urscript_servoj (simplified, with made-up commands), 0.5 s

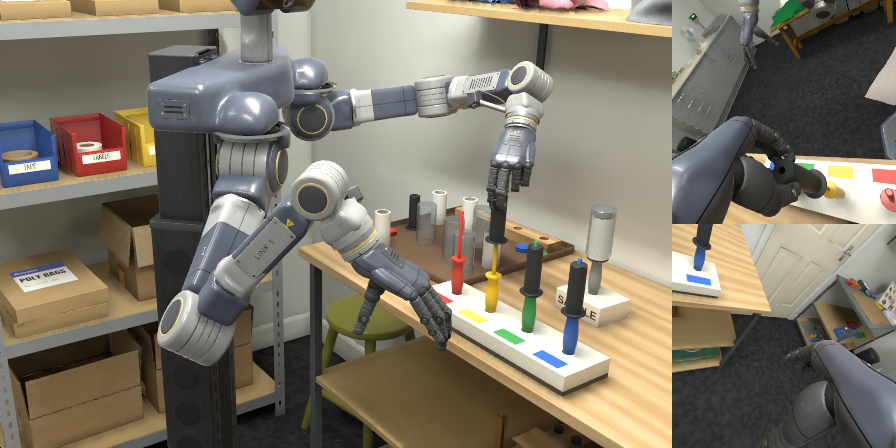R joints 92 53 -46 114 65 -102 -6, 363 -436 216, 0 0 -100, 100 0 0, 96, tips 15 -12 123, 21 106 124, 4 106 125, -13 107 122, -28 104 102. L joints 23 96 -77 67 121 -84 -55, 501 17 277, -2 0 -100, 21 98 0, 20, tips 15 -27 124, 24 -63 126, 7 -63 125, -10 -43 56, -22 -42 51. Torso joints 585. Base. Camera 454 -1413 731, -18 92 -34, 98 19 1
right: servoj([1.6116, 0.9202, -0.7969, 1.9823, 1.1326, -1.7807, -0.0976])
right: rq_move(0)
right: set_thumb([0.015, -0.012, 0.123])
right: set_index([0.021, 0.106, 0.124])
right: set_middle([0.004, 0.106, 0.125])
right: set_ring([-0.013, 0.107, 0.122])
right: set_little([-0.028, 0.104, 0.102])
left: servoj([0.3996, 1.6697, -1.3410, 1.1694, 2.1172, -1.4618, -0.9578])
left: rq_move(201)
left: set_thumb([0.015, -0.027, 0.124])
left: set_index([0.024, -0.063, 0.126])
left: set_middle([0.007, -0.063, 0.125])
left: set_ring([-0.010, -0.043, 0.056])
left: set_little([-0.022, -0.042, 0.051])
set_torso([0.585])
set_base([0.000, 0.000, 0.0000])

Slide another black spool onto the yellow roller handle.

right: servoj([1.6099, 0.9245, -0.7940, 1.9817, 1.1359, -1.7830, -0.0950])
left: servoj([0.4209, 1.5523, -1.4209, 1.2184, 2.0513, -1.3566, -1.0104])
left: rq_move(241)
left: set_thumb([0.017, -0.047, 0.118])
left: set_index([0.022, -0.051, 0.122])
left: set_middle([0.006, -0.055, 0.122])
set_torso([0.584])
set_base([0.000, 0.000, -0.0001])
